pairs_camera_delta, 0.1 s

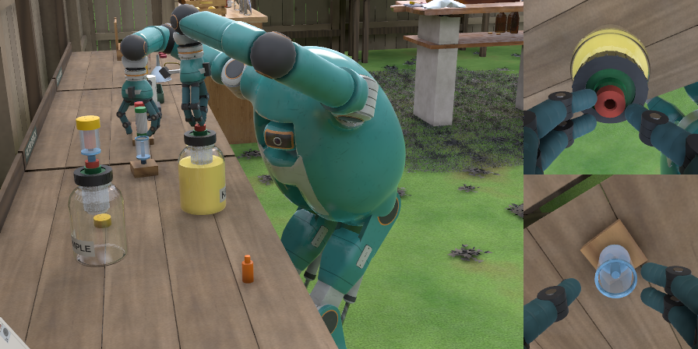R -349 -129 1980, 2 94 33, 97 7 -23, 50, tips 0 -34 146, 12 33 146, -12 33 146. L -151 -137 1673, 10 94 31, 26 -33 91, 23, tips 0 21 145, 12 -19 146, -12 -19 146. Base. Camera 657, -2 -94 -33

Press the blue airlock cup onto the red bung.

R: position x=+2 y=+15 z=+3 rotation rx=-0.1 ry=+0.0 rz=+0.1 grip=+1 thumb thumb_x=+0 thumb_y=+0 thumb_z=+0 index index_x=+0 index_y=+0 index_z=+0 middle middle_x=+0 middle_y=+0 middle_z=+0 | L: position x=+4 y=-12 z=-16 rotation rx=-0.1 ry=-0.6 rz=+0.3 grip=+17 thumb thumb_x=+0 thumb_y=+6 thumb_z=+0 index index_x=+0 index_y=-7 index_z=+0 middle middle_x=+0 middle_y=-12 middle_z=+1 | base forward=+0 left=+0 turn_left=+0.0
